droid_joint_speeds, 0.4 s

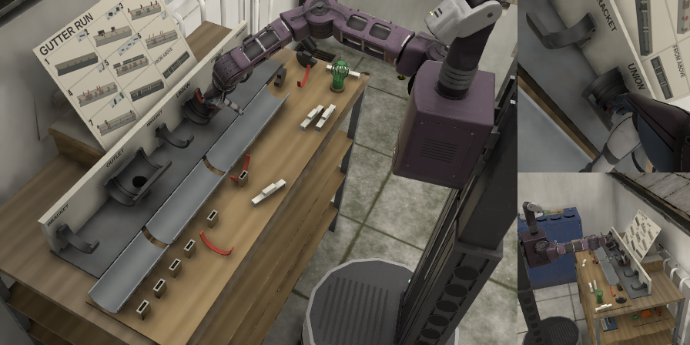R joints 97 20 -119 71 76 -72 63, 595 -139 77, -31 -25 -92, 94 -23 -26, 81, tips 13 -17 99, 18 96 100, 3 97 101, -10 97 98, -24 95 81. Torso joints 678. Base. Camera 187 924 1116, 18 -63 -75, -96 -29 2

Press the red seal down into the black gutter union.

[0.00, 0.01, 0.00, 0.00, 0.00, 0.00, 0.00, 0.00, 0.000, 0.000, 0.000, 0.000, 0.000, 0.000, 0.000, 0.000, 0.000, 0.000, 0.000, 0.000, 0.000, 0.000, 0.000, 0.000, 0.000, 0.000, 0.000]
